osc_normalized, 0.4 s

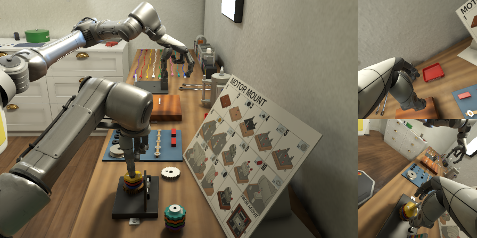R 573 -47 97, -1 2 -100, -16 99 2, 57, tips 13 14 134, 26 87 136, 7 87 135, -11 43 71. L 624 418 205, 2 0 -100, -94 -33 -2, 63, tips 12 -11 134, 26 -90 135, 7 -91 135, -11 -43 71. Base. Camera 774 -746 536, -11 91 -40, 99 13 2

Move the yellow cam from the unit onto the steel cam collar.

[-0.002, -0.002, -0.144, 0.000, 0.000, 0.000, -0.10, 0.000, 0.000, 0.000, 0.000, 0.000, 0.000, 0.000, 0.000, 0.000, 0.000, 0.000, 0.000, 0.002, 0.000, -0.001, 0.000, 0.000, 0.000, -0.22, 0.000, 0.000, 0.000, 0.000, 0.000, 0.000, 0.000, 0.000, 0.000, 0.000, 0.000, 0.000, 0.000, 0.000, 0.000]
